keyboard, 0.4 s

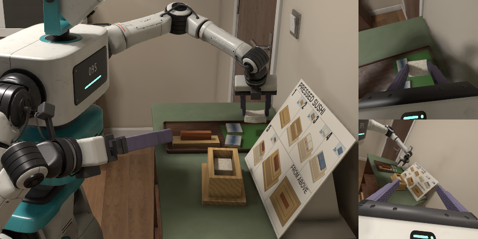R -62 455 962, 69 14 71, 69 -40 -60, 128. L 271 673 1661, 13 84 52, 99 -8 -12, 64. Base. Camera 1605, 1 39 92, 100 -3 0

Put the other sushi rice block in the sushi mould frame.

L> a38 r19 s58 k1 e16 l4 x1
